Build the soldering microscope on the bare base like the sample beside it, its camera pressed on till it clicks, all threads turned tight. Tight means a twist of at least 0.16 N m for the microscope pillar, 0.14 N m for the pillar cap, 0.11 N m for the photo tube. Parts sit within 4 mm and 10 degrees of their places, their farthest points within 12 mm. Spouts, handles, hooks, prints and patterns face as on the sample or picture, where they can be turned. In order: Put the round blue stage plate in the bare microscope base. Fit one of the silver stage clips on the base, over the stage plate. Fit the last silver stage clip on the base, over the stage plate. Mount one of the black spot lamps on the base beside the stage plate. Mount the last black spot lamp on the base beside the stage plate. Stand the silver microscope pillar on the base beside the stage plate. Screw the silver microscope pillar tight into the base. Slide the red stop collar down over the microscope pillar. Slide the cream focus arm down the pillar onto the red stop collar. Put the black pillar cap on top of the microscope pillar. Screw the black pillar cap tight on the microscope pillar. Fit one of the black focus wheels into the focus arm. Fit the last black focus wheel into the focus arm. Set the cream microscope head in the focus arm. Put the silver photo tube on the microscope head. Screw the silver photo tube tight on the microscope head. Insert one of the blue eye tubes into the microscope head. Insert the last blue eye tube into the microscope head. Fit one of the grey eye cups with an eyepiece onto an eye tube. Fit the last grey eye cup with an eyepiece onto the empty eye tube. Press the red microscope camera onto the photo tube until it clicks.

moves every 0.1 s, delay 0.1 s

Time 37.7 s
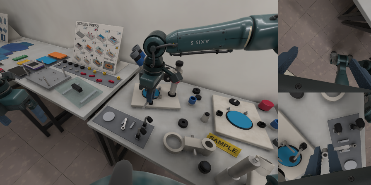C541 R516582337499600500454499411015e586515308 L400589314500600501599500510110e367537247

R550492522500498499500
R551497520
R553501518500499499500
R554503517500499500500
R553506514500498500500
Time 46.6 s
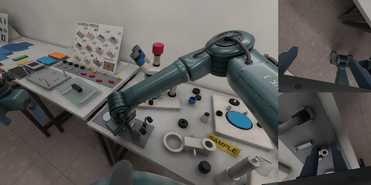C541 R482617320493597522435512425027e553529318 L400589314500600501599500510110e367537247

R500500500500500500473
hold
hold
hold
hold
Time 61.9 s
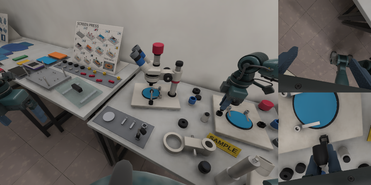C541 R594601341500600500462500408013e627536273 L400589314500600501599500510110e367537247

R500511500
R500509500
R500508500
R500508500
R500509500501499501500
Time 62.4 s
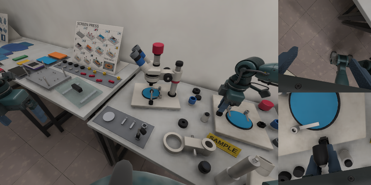C541 R594606341500600500462500408013e627537273 L400589314500600501599500510110e367537247

R500510500
R500512500500500500500
R500512500
R500509500
hold
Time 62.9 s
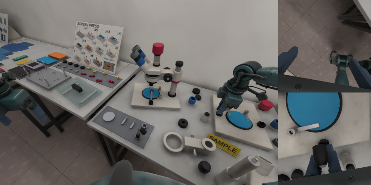C541 R594609341500600501462501407013e627538274 L400589315500600501599500510110e367537247

R500504500
R500501500
hold
hold
R500501500500500501521
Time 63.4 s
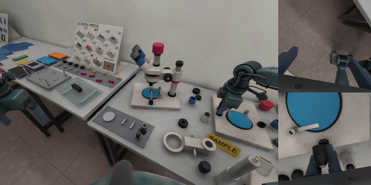C541 R594609340500600501462501407013e627538274 L400589314500600501599500510110e367537247

hold
R500500500500500500500
hold
hold
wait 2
R500496500
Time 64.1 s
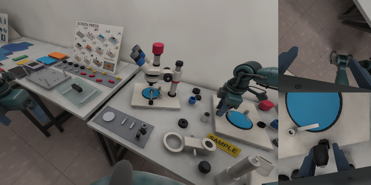C541 R594609340500600501462501407034e627538273 L400589314500600501599500510110e367537247

R500491500
R500481500e501492496
R499473499
R495465498
R489464496500500501500
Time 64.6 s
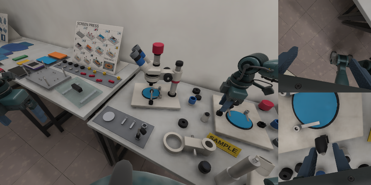C541 R594600340500600501462501407034e627536272 L400589314500600500599500510110e367537247

R474469492500501501500
R459476488
R448484485500501500500
R446489484500502501500
R445493483e487487520
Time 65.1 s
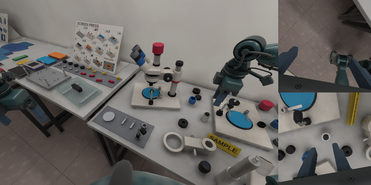C541 R576587334499600502461501408034e626532275 L400589314500600501599500510110e367537247

R444495483500501501500
R444497483501501501500
R445499483500502501500
R445500484500502501500
R444501484e468486531
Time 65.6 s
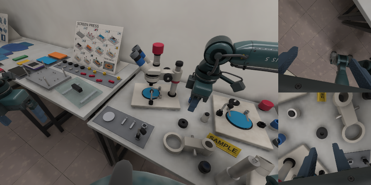C541 R547585325498600502458501409034e617526288 L400589314500600500599500510110e367537247

R444502484501501501500
R445503484501502501500
R445505484
R445506484500502502500
R446509484e451494523
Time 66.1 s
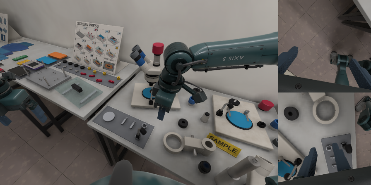C541 R518587317496600503456501410034e597521304 L400589314500600500599500510110e367537247

R450513486501501501500e451497520
R463515490501501501500
R478515494
R491510498
hold
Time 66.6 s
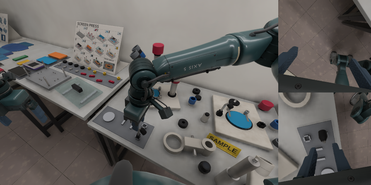C541 R498594311494600503454500411034e575521314 L400590314500600500599500510110e367537247

hold
hold
R500507501
R500514501
R500524501
R499530502500501500500
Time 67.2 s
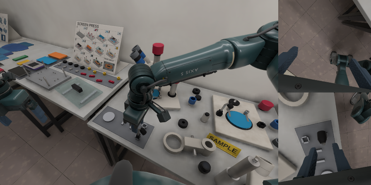C541 R498599311494600503454500411034e574524315 L400589314500600501599500510110e367537247

R499533501
R499530501
R499523501
R499516501
hold
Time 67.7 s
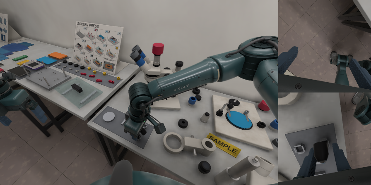C541 R497612311494600503454500411034e572531316 L400589314500600501599500510110e367537247

R500502500
hold
hold
R500500500500500500466
hold
hold
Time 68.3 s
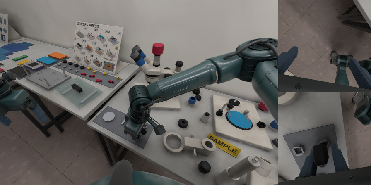C541 R497613311494600503454500411024e572533317 L400589314500600501599500510110e367537247

hold
hold
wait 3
R500497500
R500493500
R501485500
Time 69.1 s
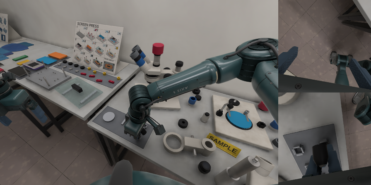C541 R497613311494600503454500411013e572532316 L400589314500600501599500510110e367537247

R501478500e504484497
R503467505
R505460512
R509461521
R511468527
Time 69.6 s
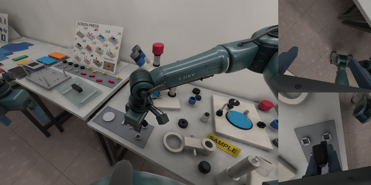C541 R499598315494600503454500411013e577523314 L400589314500600501599500510110e367537247

R509478525
R506487518
R503495509
R501498504
hold
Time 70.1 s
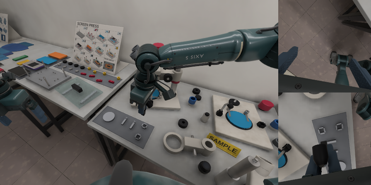C541 R503590324494600503454500411013e580521312 L400589314500600501599500510110e367537247

hold
hold
R500497499 L500496500
R500490499e500489499 L500490500e500490501
R500482500e500481499 L500483500e500483501
R500476500e500477500 L500477500e500479501
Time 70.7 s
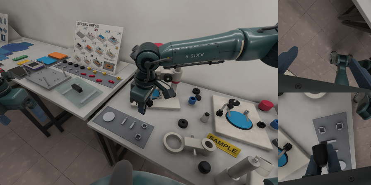C541 R503588324495600503454501411013e580519312 L400588314500600500599500510110e367536247

R500475500e500477500 L500474500e500478501
R500475500e500476500 L500474500e500476501
R500477500e500477500 L500477499e500476500
R500477500e500477500 L500478499e500477500
R500478500e500477500 L500478500e500478501
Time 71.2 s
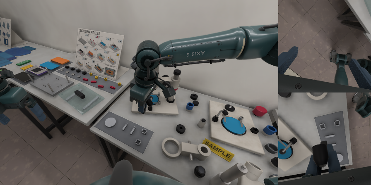C541 R503588324495600504454501411013e580520312 L400587314500600501599500510110e367537247

R500477500e500477500 L500477500e500477501
R500477500e500477500 L500478500e500477501
R500478500e500477500 L500478500e500477501
R500477500e500477500 L500478500e500477501
R500478500e500477500 L500478500e500477501
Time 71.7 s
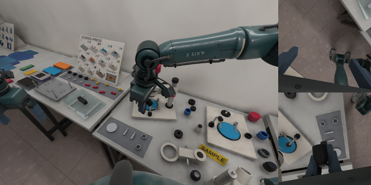C541 R503588324495600503454501411013e580520312 L400588314500600500599500510110e367537247

R500481500e500479500 L500481500e500477500
R500487500e499483501 L500487500e500482500
hold
hold
L500500500
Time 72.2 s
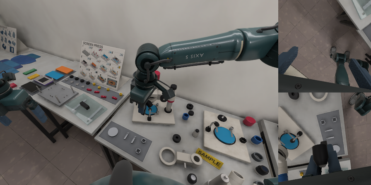C541 R503590324495600503454501411013e580521312 L400590314500600500599500510110e367538247

hold
hold
B500500499
B500498493
B499495482
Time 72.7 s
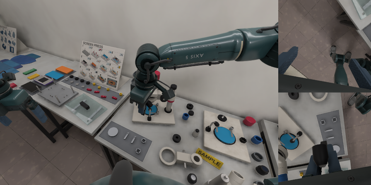C541 R503590324495600503454501411013e580521312 L400589314500600501599500510110e368537247

B499491468
B499487454
B498483443
B498480434
B497479428
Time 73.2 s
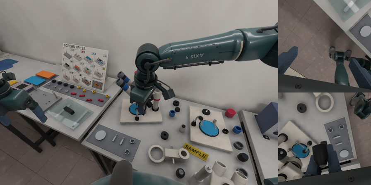C541 R503590324495600503454501411013e580521312 L401590314500600500599500510110e368537247

B497478423
B497477421
B497477422
B497479425
B498480431
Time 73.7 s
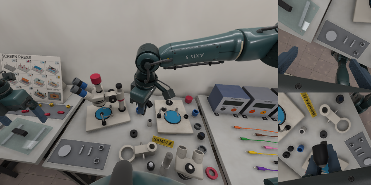C541 R503590324494600503454500411013e580521312 L400589314500600500599500510110e367537247

L499500499500500500500 B498482439
B498485449
B499489460
B500493474
B500497488
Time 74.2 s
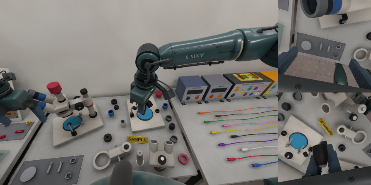C541 R503589324494600504454500411013e580521312 L400589314500600500599500510110e367537248

hold
hold
hold
hold
R503503506500507500500
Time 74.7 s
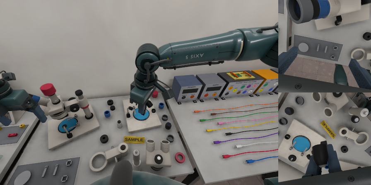C541 R503589324495600503454501411013e580521312 L400589314500600500599500510110e367537247

R506506513499515500500
R510511523498525500500
R513514530498532501500
R515516533499536501500
R516517534499537500500
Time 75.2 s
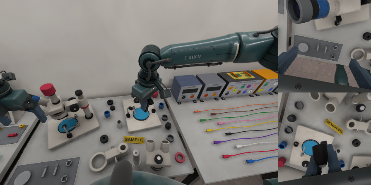C541 R507594334495600502423498436013e581524313 L400589314500600500599500510110e367537247

R515518534498538500500
R515519533498538500500
R515519532499538500500e495508503
R514520532499537500500e492509504
R513522531499537500500
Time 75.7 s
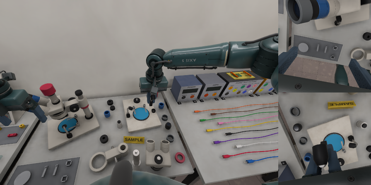C541 R515604352497600502400497499013e579530314 L400589314500600500599500510110e367537247

R513524529499537499500
R513525528500538499500
R512527526500538500500
R511531524500537500500
R509533521500537499500
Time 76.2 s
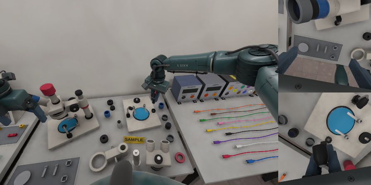C541 R521616365498600501418498557013e575537316 L400589314500600500599500510110e367537247

R506535516500537499500
R504535511500536500500
R503530506500529500500
R502521504500520499500
R501511501500510499500
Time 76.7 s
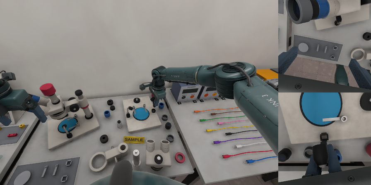C541 R524635373499600500470500595013e565550317 L400589314500600500599500510110e367537247

hold
hold
hold
R498504499500500501500
R497509498
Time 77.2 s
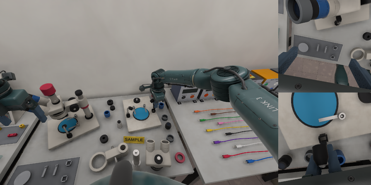C541 R524637373500600500476500597013e565551317 L400589314500600500599500510110e367537247

R498511499
R499509500
R500508500
R500508500
R500508500
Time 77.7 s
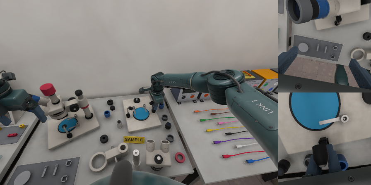C541 R523641373499600500476500597013e563554317 L400589314500600500599500510110e367537247

R500511500
R500512500
R500512500
R500510500
R500506500
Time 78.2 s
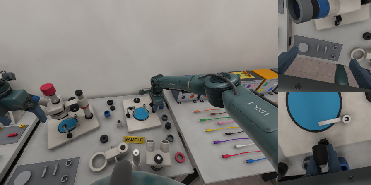C541 R523644373499600500476500597013e562556317 L400589314500600500599500510110e367537247

R500504500
R500501500
hold
R500500500
hold
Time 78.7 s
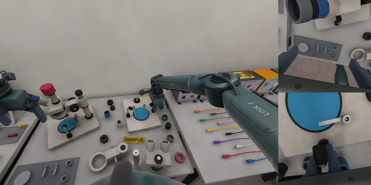C541 R523644372499600500476500597013e562556317 L400589314500600500599500510110e367537247

hold
R500500500500500500515 L500500500500500500460
L500500500500500500460
L500500500500500500460
L500500500500500500460
L500500500500500500460
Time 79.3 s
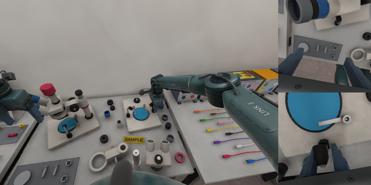C541 R523644372499600500476500597028e562556317 L400589314500600500599500510082e367537247

L500500500500500500466
hold
hold
hold
hold
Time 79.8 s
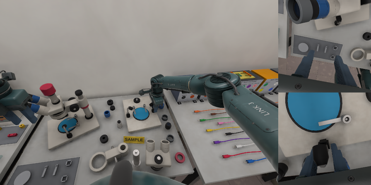C541 R523644372499600500476500597028e562556317 L400589314500600500599500510044e367537247

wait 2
R500499500 L504500499
R500496500 L513501497
R500491500 L527501495
R500485500 L541501492
R500476500 L551501490
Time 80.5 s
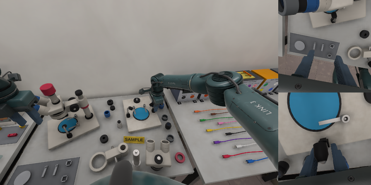C541 R523642372499600500476500597028e563555317 L408589313500600500599500510044e368537248

R500467500 L555502490500499500500
R500459500 L555502490e512494531
R500454500e510470501 L555502489
R500452500e509469499 L555502489
R500453500e507471498 L555503489
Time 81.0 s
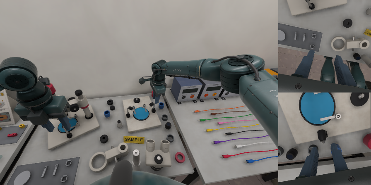C541 R523622373499600500476500597028e568543318 L436590307499600500599501511044e373535263

R500460500 L554503490
R501472500 L555504490
R500485500 L555504490
R500494500 L555505490
L555505490500499500500
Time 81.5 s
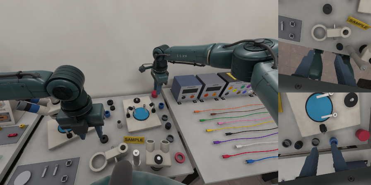C541 R523607373500600500476500597028e571533317 L465593301499600500599501511044e389534284

L555507489e550499534
L554509489
L552512490501500499500
L543515492
L528516495
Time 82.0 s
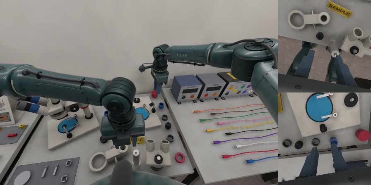C541 R523607373500600500476500597028e571533317 L493597295499600500599501512044e416535301

L513512497
L504506499
hold
hold
L500500500
L501504500
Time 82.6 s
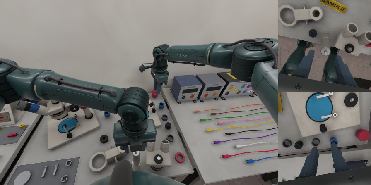C541 R523607373500600500476500597028e571533317 L498601294500600500599500512044e424538304

L501512500500500499500
L501522501
L501531501
L501531500
L501524499e503511500
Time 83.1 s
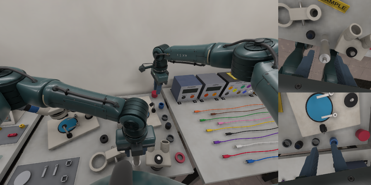C541 R523607373500600500476500597028e571533317 L499613295501600500599499512044e425545304

L500514500e502505500
L500506500e501502500
Le499501500
hold
hold
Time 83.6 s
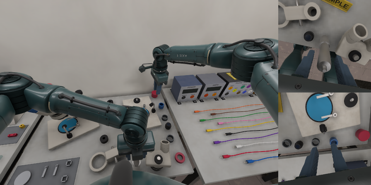C541 R523607373500600500476500597028e571533317 L499617295501600500599499512044e425547304

L500500500500500500460
L500500500500500500460
L500500500500500500460
L500500500500500500467
hold
hold
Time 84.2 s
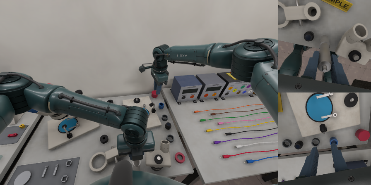C541 R523607373500600500476500597028e571533317 L499617295501600500599499512025e425547304

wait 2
L500497500
L500492500
L499482501500502500500
L498472502500506500500
L492460508500510500500
L484453514500514500500
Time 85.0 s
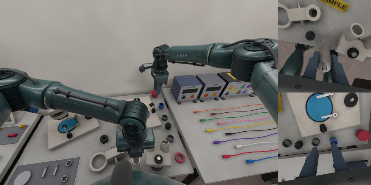C541 R523607373500600500476500597028e571533317 L498611295501600500600499509024e424543304

L475456523500515500500
L467465529500516500500
L462474534501516500500
L459480536501516500500e466491482
L458486537500516500500e469494482
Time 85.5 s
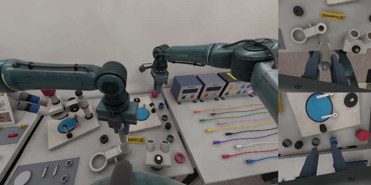C541 R523607373500600500476500597028e571533317 L482590309501600501598499479024e406533296

L457490538500517501500
L456493538500517501500
L456495538500516500500
L457497538500516500500
L459498536501516501500
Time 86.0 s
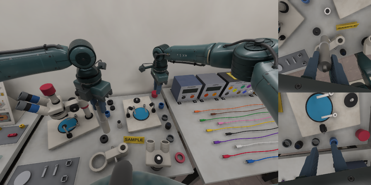C541 R523607373500600500476500597028e571533317 L462586327501600500589499454024e396533290

L468498528501512501500
L479498519501508500500
L490499510500505500500
L497499503500502500500
hold
